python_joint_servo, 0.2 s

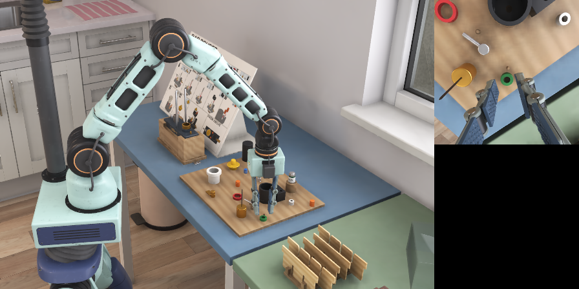R joints -5 32 -2 106 2 41 -89, 512 26 47, 1 0 -100, 100 0 1, 30. Torso joints 410. Base. Camera 188 -1323 1001, 12 87 -48, 99 -13 1
arm.servo_j([-0.079, 0.566, -0.033, 1.847, 0.032, 0.721, -1.546])
arm.gripper.move(0.030)
torso.move(0.410)
base.move(0.000, 0.000, 0.000)

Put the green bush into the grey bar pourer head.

arm.servo_j([-0.076, 0.595, -0.030, 1.848, 0.032, 0.693, -1.547])
